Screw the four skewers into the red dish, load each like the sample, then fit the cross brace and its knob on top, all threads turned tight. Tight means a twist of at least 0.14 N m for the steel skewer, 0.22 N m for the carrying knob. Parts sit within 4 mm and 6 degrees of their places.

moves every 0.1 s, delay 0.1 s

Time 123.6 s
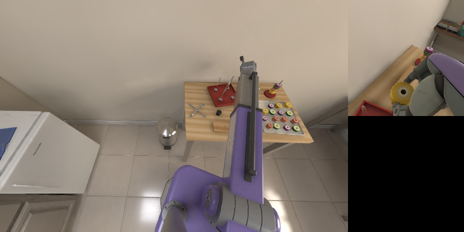C559 R615652427495590543599500512019t515518622i515573623m507533576r492529568l483531561e587610373

R441487512500509500500
R442490509500508500500
R446494506500506501500
R454499504500505501500
R468505502
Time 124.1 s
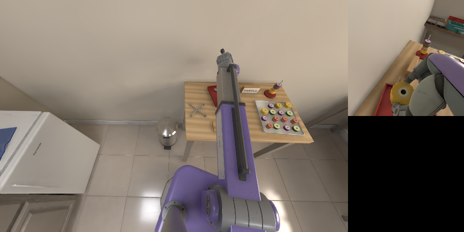C559 R589649431500590544600500500019t515518622i515573623m507533576r492529568l483531561e561607380

R481510500500502500500
R492508499
hold
hold
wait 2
Rt499507499i502492500
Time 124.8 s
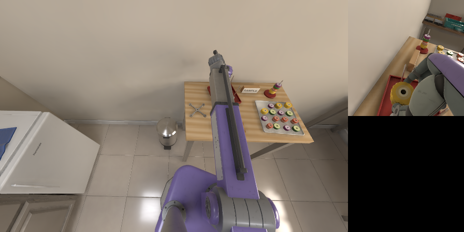C559 R586652431501590544600500499019t515518622i515573623m507533576r492529568l483531561e556609381

R501498498
hold
hold
R501499498
hold
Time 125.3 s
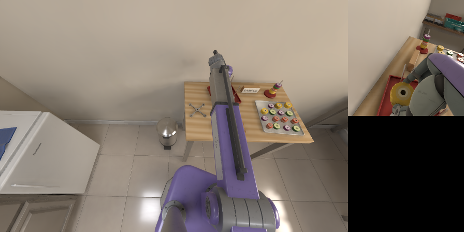C559 R586652431501590544600500499020t513517622i516572623m507533576r492529568l483531561e556609381

hold
R502501499t502508499i500494499
R503504500
R503508500
R501512499
R501520499
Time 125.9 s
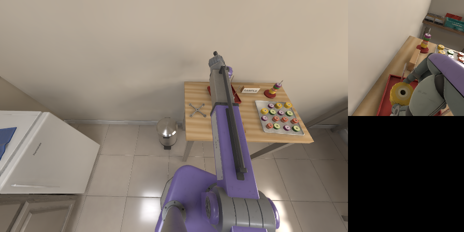C559 R586657431501590544600500499020t514517622i516572623m507533576r492529568l483531561e557612381

R500528499
R501540499
R500547499
R501549498
R501543498
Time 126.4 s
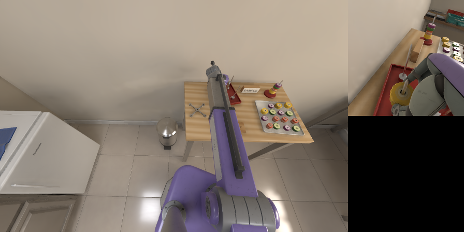C559 R586678431501590544600500499020t514517622i516572623m507533576r492529568l483531561e557629381

R501533498
R500523498
R500511499
hold
hold
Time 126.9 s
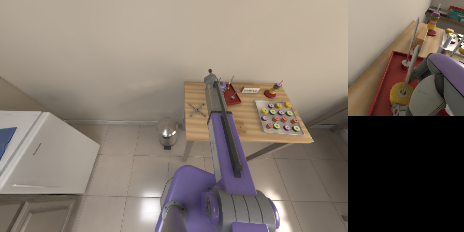C559 R586686431501590544600500499020t514517622i516572623m507533576r492529568l483531561e557638381

R501498499t501506499i500496500r500500499
Rt500502500i500499500
R501497499t500499500i500501500r499500500l500500499
Rr499500500l500500499
R499497498t500499500i500501500r500500499l500500501
R497496498t500499500i500501500r501500500l500500501
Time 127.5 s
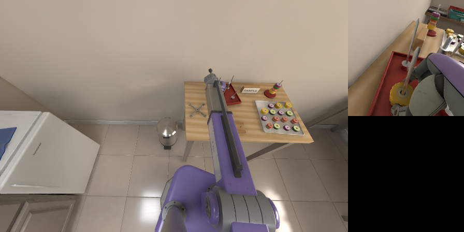C559 R586685431501590544600500499023t514515622i515573623m507533576r492529568l482531560e557638381

R498487497t500497500i500503500
R499476495t500494500i500507500m500501503r500500503l500500502
R501461492t501494500i500509500m500502505r499501504l500501504
R502449491t501497500m500502505r499501507l500501508
R506443491t501500500i500503500m500502504r499501503l501500506
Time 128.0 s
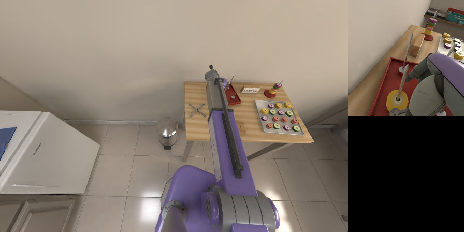C559 R586672429501590544600500499033t515510622i516582623m507535580r492530573l482532565e556626379

R510441491t500503500i499501500m499502507r500501505l500501506
R518442492t500507500i500497500r500501503
R526444491m500501504
R538452492i500497500
R546462492i500497500
